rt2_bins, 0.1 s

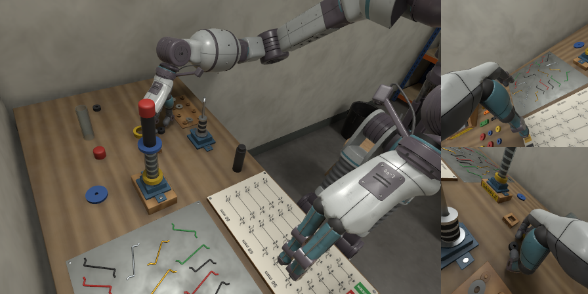R 590 -458 11, -3 6 -100, 92 40 0, 19, tips 24 31 133, 25 86 135, 9 54 93. L 584 144 255, 0 0 -100, -100 0 0, 119, tips 21 13 152, 30 -130 154, 6 -130 154. Base. Camera 874 216 644, -46 -56 -69, -83 55 11

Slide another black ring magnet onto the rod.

0 128 128 125 128 128 128 214 128 128 128 128 128 128 128 128 128 128 128 128 128 128 128 0 128 128 128 128 128 128 128 128 128 128 128 128
